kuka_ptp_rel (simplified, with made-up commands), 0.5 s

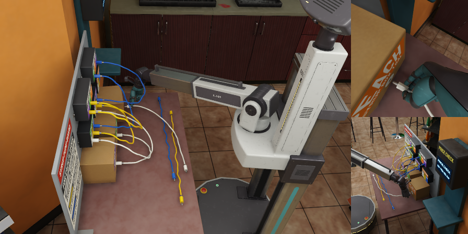R joints 36 76 276 10 -66 45, 709 -388 802, 12 62 -77, 22 -78 -59, 10, tips 16 35 122, 24 61 122, 6 59 123, -8 29 64, -17 30 56. Torso joints 707. Base. Camera 446 1151 2095, -1 -75 -66, -100 -4 6

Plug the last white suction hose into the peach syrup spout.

PTP_REL {A1 -0.83, A2 0.17, A3 8.9, A4 0.06, A5 0.11, A6 0.83}
GRIP(0.0)
